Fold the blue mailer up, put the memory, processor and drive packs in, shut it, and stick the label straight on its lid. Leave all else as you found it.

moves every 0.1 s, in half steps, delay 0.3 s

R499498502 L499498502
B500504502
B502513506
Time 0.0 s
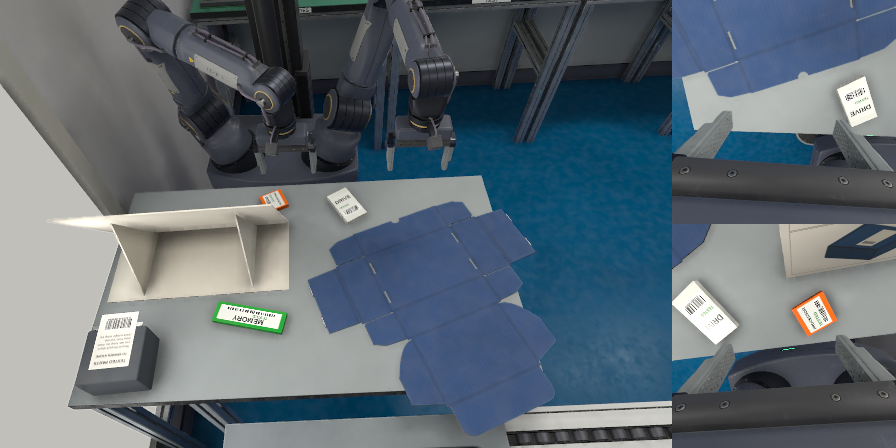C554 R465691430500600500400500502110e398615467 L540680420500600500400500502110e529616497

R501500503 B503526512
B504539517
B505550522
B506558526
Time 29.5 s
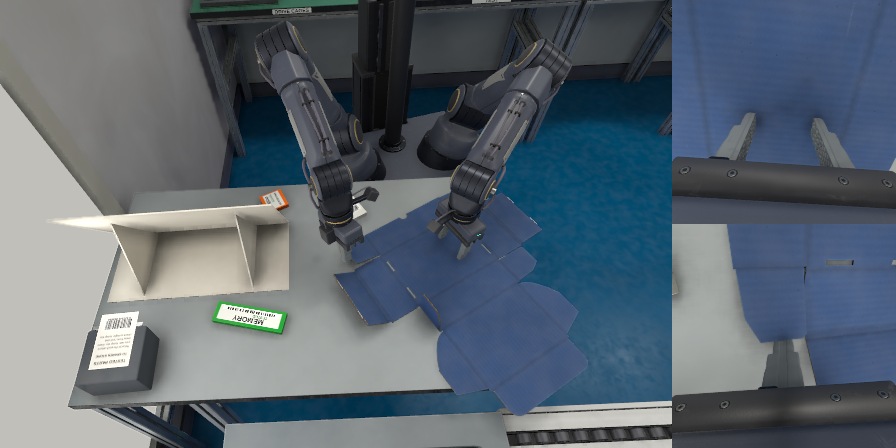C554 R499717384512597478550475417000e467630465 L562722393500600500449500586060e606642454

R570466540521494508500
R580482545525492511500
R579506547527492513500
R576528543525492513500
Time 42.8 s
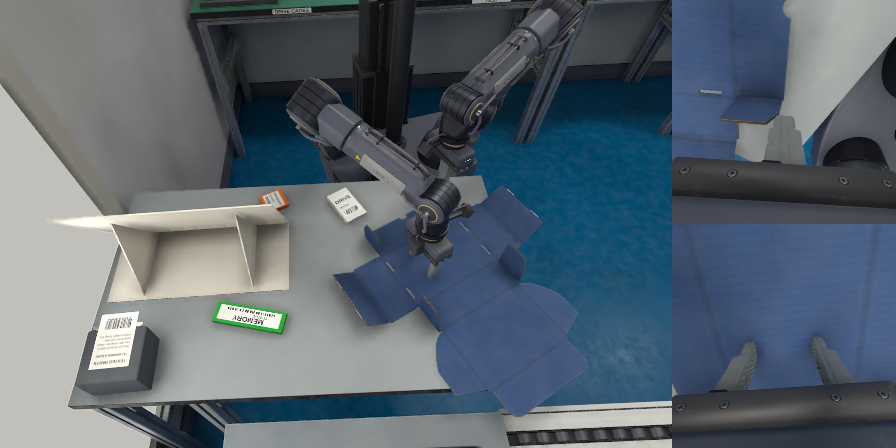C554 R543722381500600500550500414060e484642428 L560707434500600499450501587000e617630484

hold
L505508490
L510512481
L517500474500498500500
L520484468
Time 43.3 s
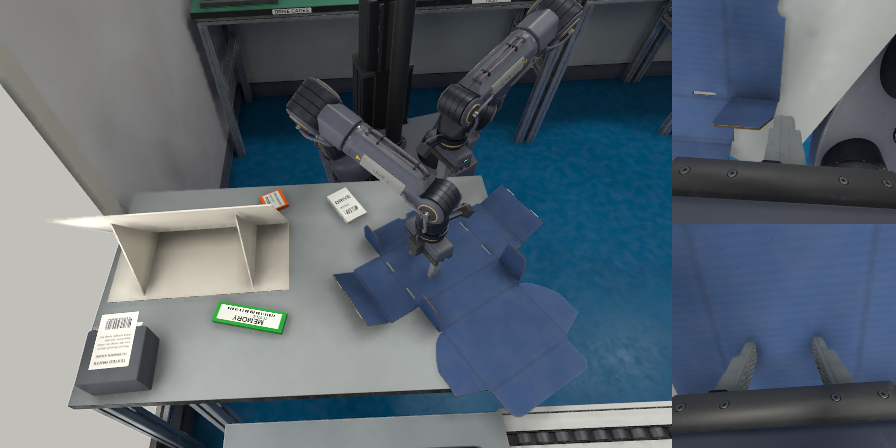C554 R543722381500600500550500414060e484642428 L560707434500600500450500587000e617630483

L527480457
L532482447
L537490440
L539502438
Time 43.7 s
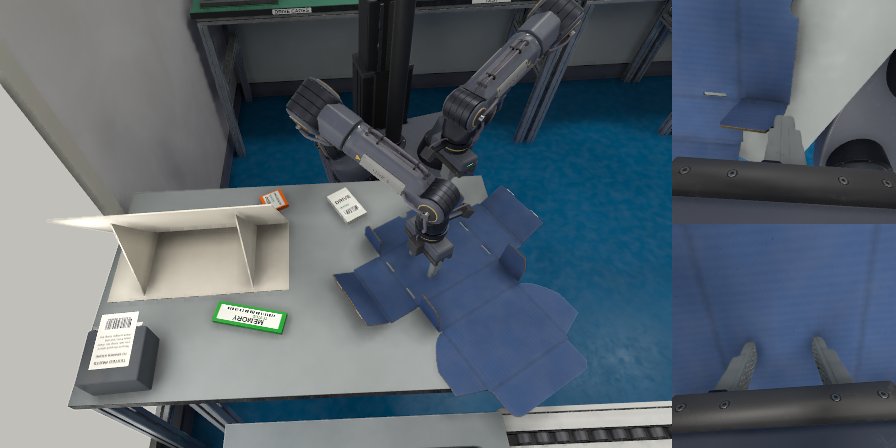C554 R543722381500600500550500414060e485642428 L562706429499600500450500586000e617631482

L539512438
L537522442
L534532447
L529532453
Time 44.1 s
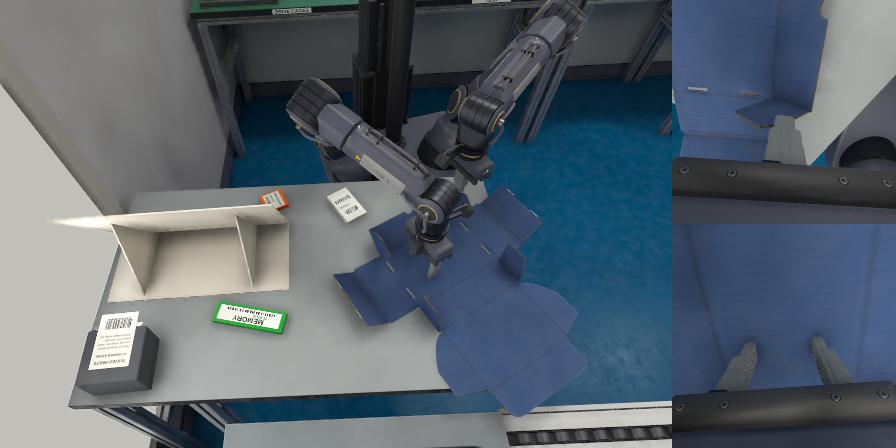C554 R543722381500600500550500414060e484642428 L569702417499600500449500586000e618632477

L525498456494500495500
L526462450485500490500
L538458432479500488500
L550482413479500488500
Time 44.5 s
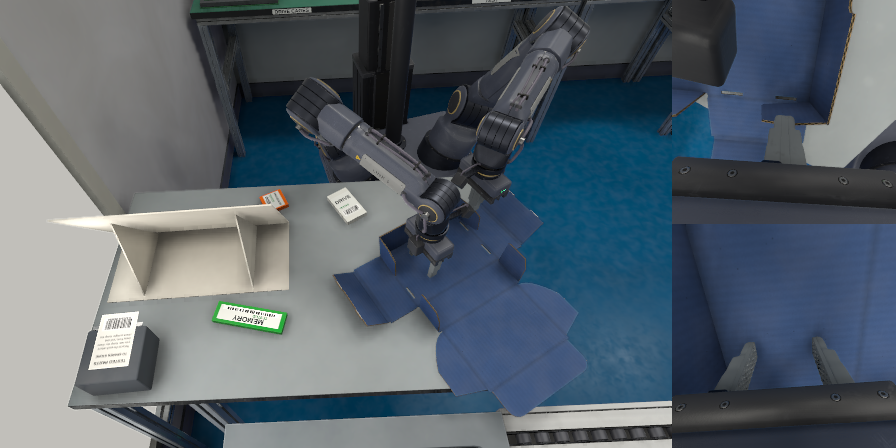C554 R543722381500600500550500414060e484642428 L575706406500600499449500586000e618635471

L557496402481500488500
L557500402481500488500
L557500404479500488500e502524460
L554504407479500490500
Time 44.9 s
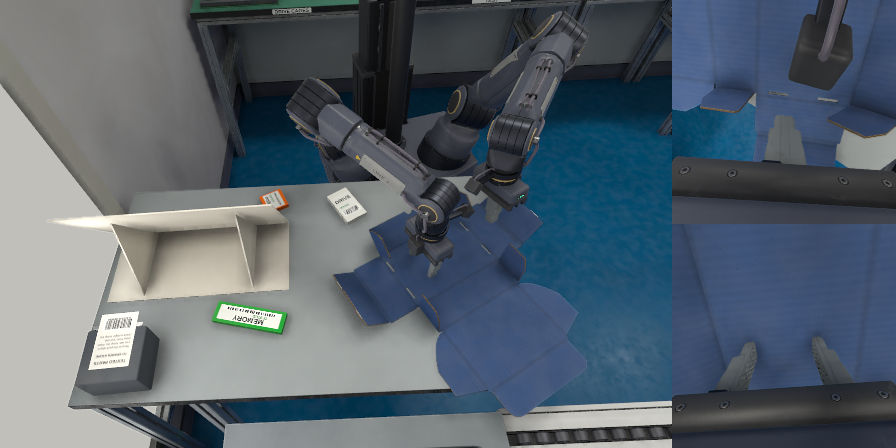C554 R543722381500600500550500414060e484642428 L584699391508599486450516585000e617637466

L542528428483500492500
L527550453487502493500
L509546487
L496524514
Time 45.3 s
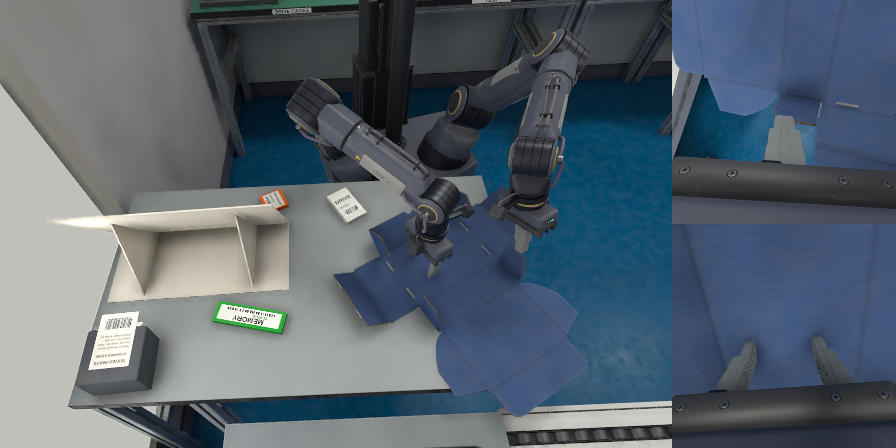C554 R543722381500600500550500414060e484642428 L596700371516595473452531582000e617642458

L489498529
L482482534
L473478543
L468480553
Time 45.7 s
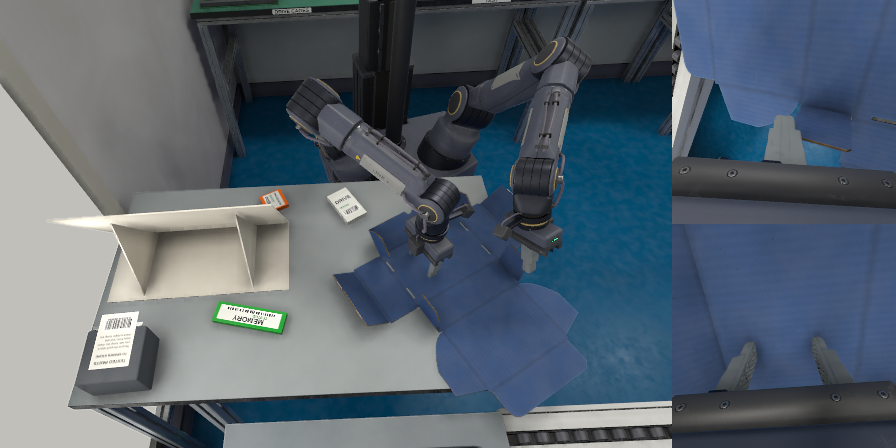C554 R543722381500600500550500414060e484641428 L597708369518593468453536581000e618641459

L463488560
L461500564
L461514564
L463524560
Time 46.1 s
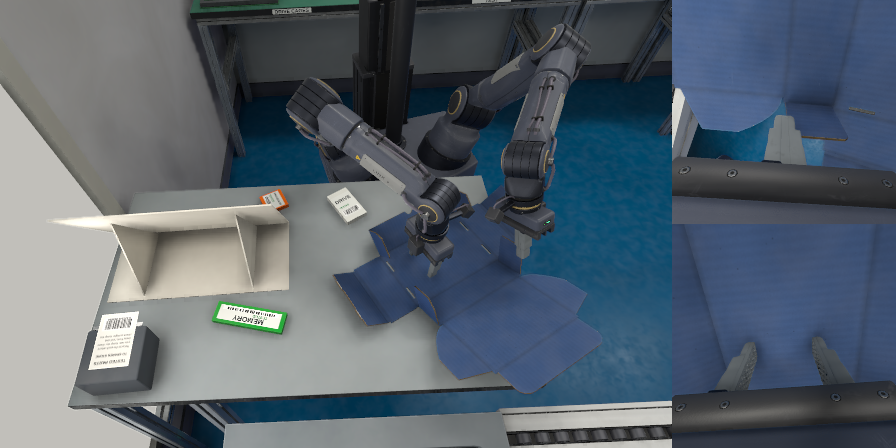C554 R543722381500600500550500414060e484641428 L593702377518593467453538580000e617637466

L470534553
R498514502500500500490 L477538542
R491482505 L487530525
R485442506
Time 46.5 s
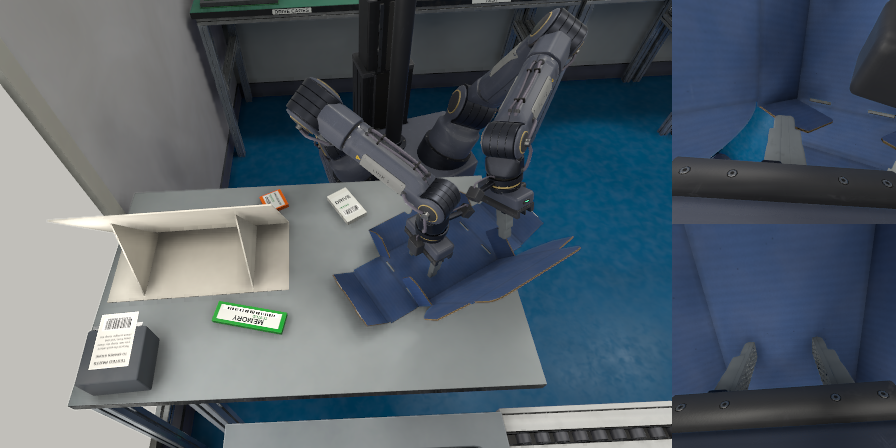C554 R543722381500600500550500414060e484642428 L586703389518593468454537580000e616634473

R483402506
R475390507 L504514500
R451414509498500500500
R425442508494500497500
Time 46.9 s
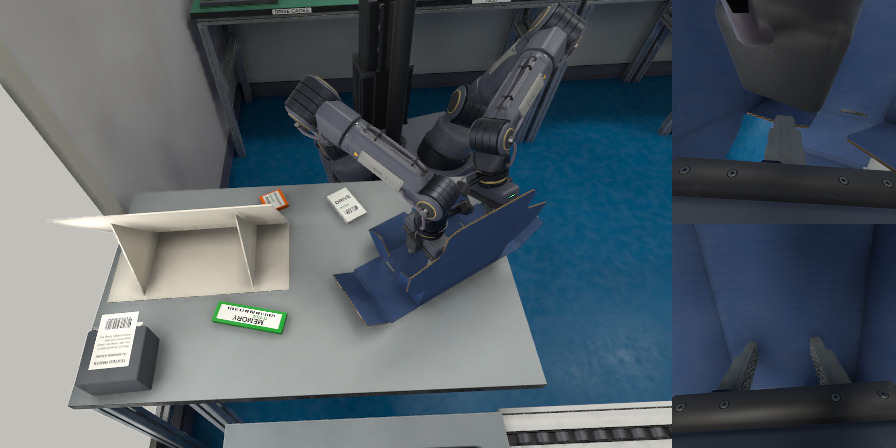C554 R541715382500600500550500414050e482639432 L583706393518593468453537581000e616633474

R407470508492500495500
R411492506494498495500
R441502504
R482502502498500500500
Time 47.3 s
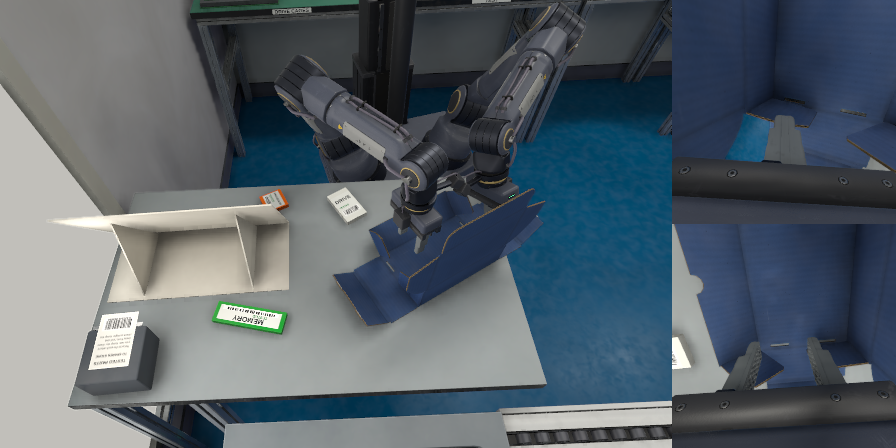C554 R529699383502600497550496414050e474634444 L583706393518593468454536581000e616633474

hold
hold
hold
hold
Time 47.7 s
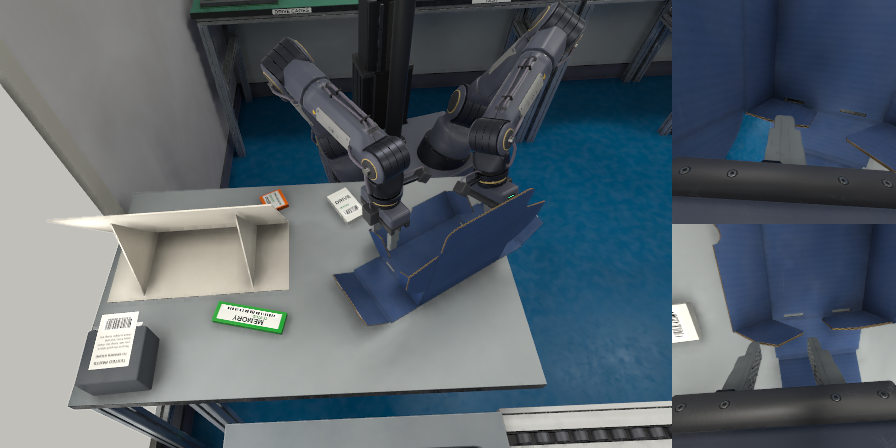C554 R519698384504600494551493414050e471633450 L583706393518593468453536581000e616633474

hold
R502502500
hold
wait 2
R498512500
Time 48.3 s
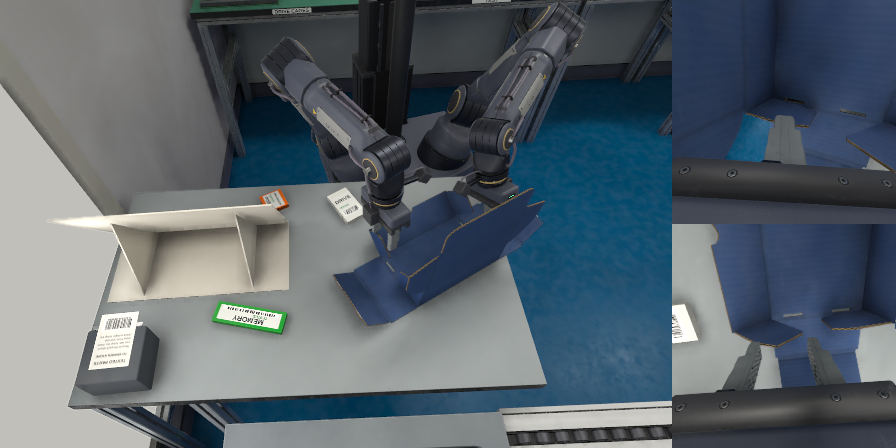C554 R520699384503600494551493414050e471633449 L583706393518593468454536581000e616633474

R496522498
R498524496
R505516492
R512512481
R520512468
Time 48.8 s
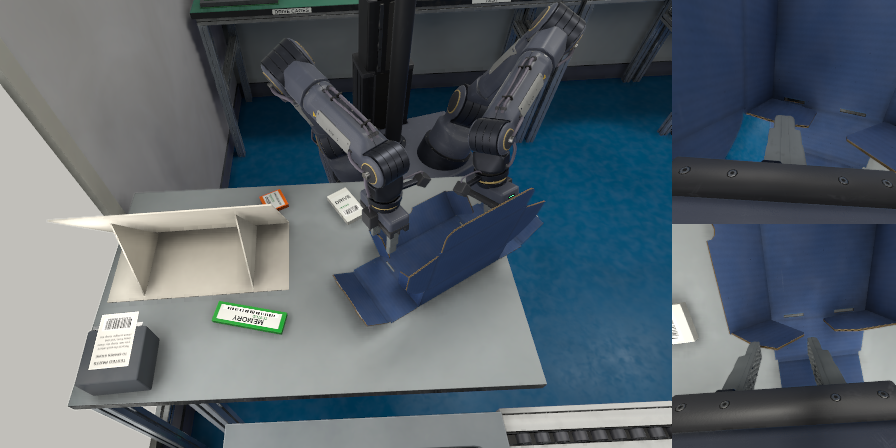C554 R519702383503600494550493414050e471633449 L583706393518593468454536581000e616633474

R527518459500502500500
R527522457
R524526460
R520528466
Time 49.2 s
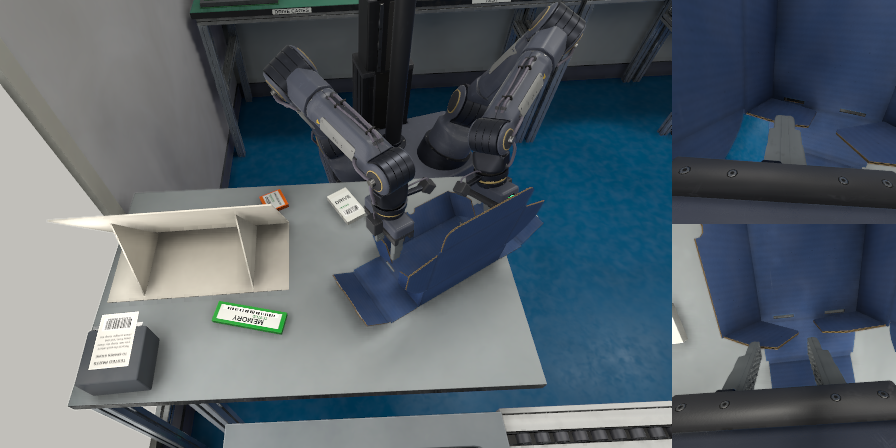C554 R522702378503600495550494414049e474635442 L583706393518593468454536581000e616633474

R515526477
R509524489
R504526500
R503528508 L506508501500498500534
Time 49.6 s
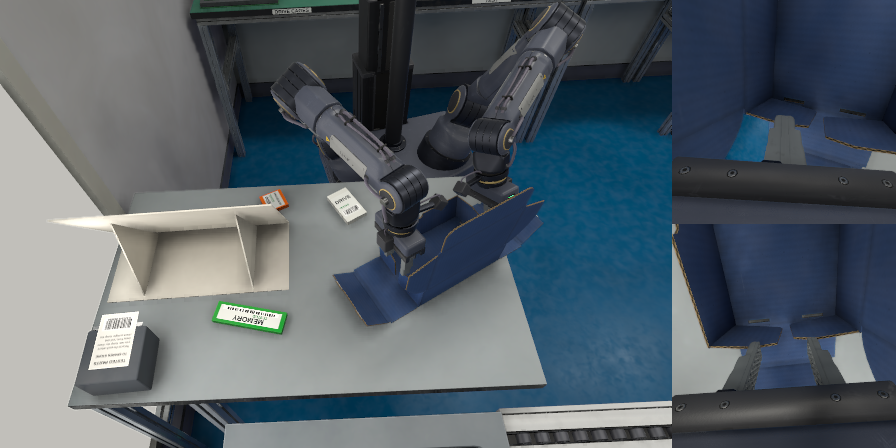C554 R527705370503600495550494414049e477638434 L583706393518593468454536581000e616633474

R501526510 L506480517500494502500
R499526512 L510454537502486504500
L522456555499466510500
R499524512 L536482560496446516500
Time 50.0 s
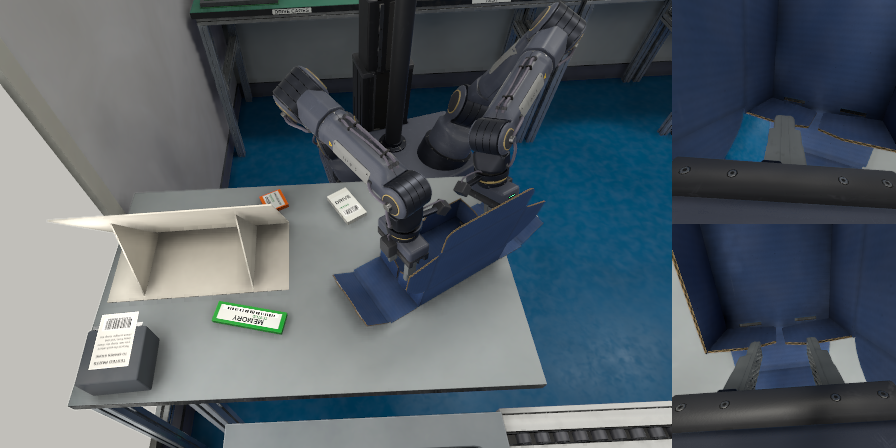C554 R528706369503600494550493414048e478639434 L584705394518593469452536580008e617632475

R502524514 L546500559496434518500
R506524517 L546506555498432520500
R506526517 L549510550498432520500
R506524517 L551512546498432520500
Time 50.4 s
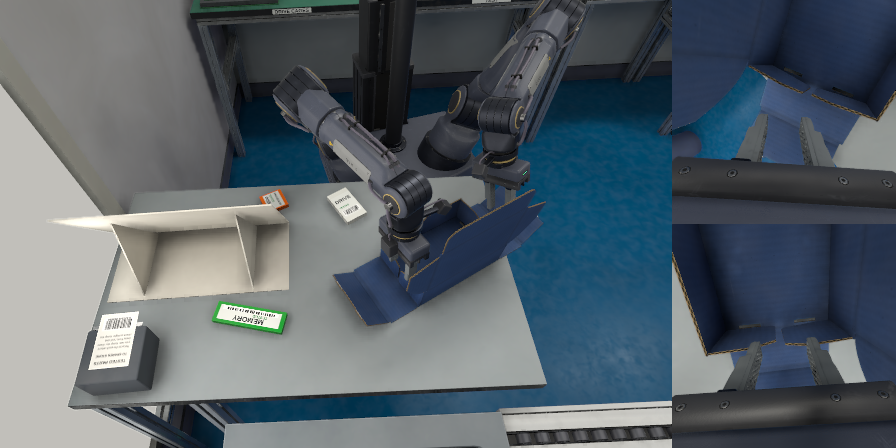C554 R529706370504600494550493414048e478639434 L590700406518595473425531558034e619629488

L554512538498432520500
R497524512 L557514530498432520500
L560516525496434518500
L560518519496434518500
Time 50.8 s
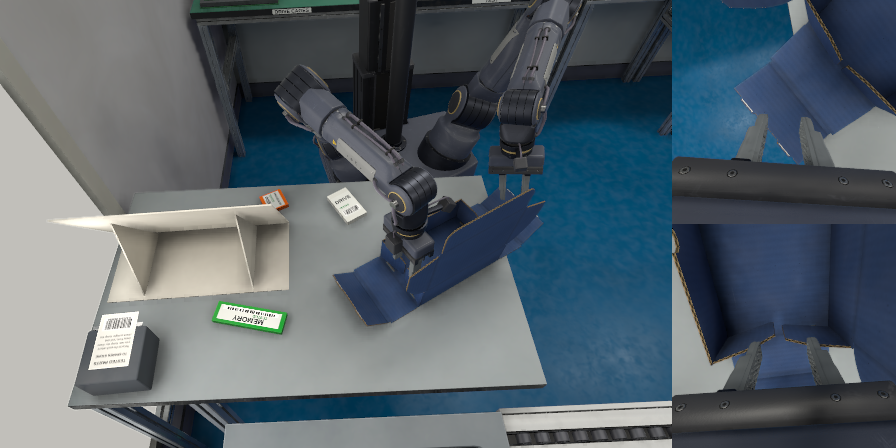C554 R531706371504600494550493414048e478638434 L601702415516597480403519514034e621629498

L561530517496434520500
L555548512498440518500
L535570508499460510500
L510578501
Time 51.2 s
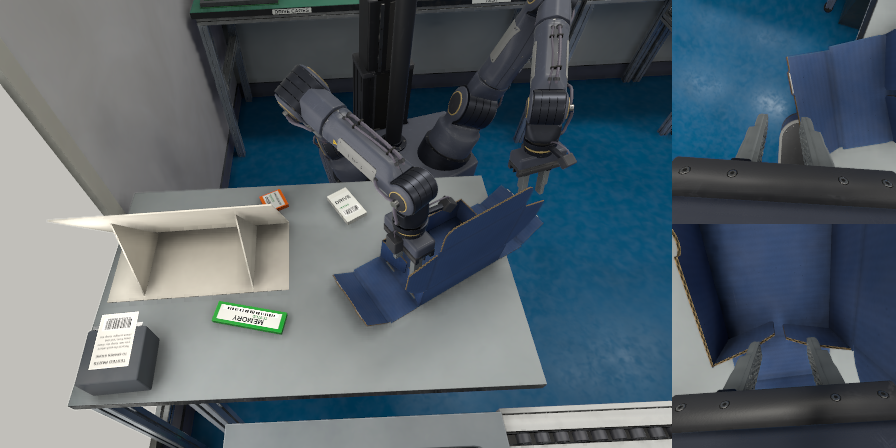C554 R531707371504600494550493414048e478638434 L614707419511598484406505466034e622629503

L498554502500498500500
L496518502
hold
hold
